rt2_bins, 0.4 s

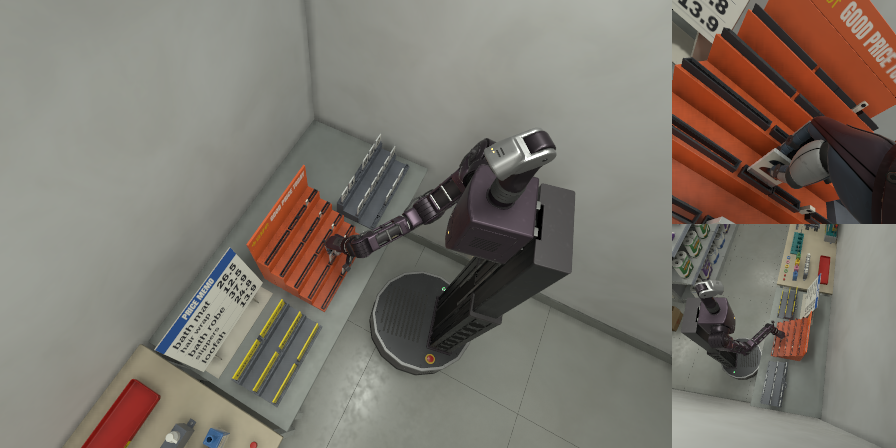R 468 39 131, 8 -1 -100, 96 -26 8, 1, tips 13 31 105, 21 44 106, 6 45 105, -8 35 47, -18 35 42. Base. Camera 278 558 1483, 14 -42 -90, -95 -30 -1

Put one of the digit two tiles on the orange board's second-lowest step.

0 128 128 120 128 128 128 255 128 128 128 128 128 128 128 128 128 128 129 127 128 128 128 128 128 128
